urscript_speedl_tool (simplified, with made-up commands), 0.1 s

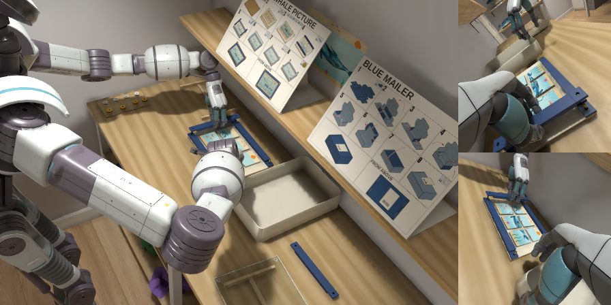R 61 1208 1167, -1 100 0, 42 1 91, 77, tips 22 9 153, 34 107 155, 9 106 155. L 11 1270 1551, 2 100 -2, -45 3 89, 21, tips 21 -37 153, 33 -78 155, 9 -78 155. Base. Camera 1342, 4 68 73, 100 -5 0

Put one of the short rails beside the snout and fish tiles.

right: speedl(in_tool([0.000, 0.000, 0.000, 0.00, 0.00, 0.00]), a=5)
right: rq_move(91)
right: set_thumb([0.000, 0.000, 0.000])
right: set_index([0.000, 0.000, 0.000])
right: set_middle([0.000, 0.000, 0.000])
left: speedl(in_tool([0.005, 0.044, 0.028, 0.00, 0.00, -0.04]), a=5)
left: rq_move(242)
left: set_thumb([0.000, 0.000, 0.000])
left: set_index([0.000, 0.000, 0.000])
left: set_middle([0.000, 0.000, 0.000])
set_base([0.000, 0.000, 0.00])
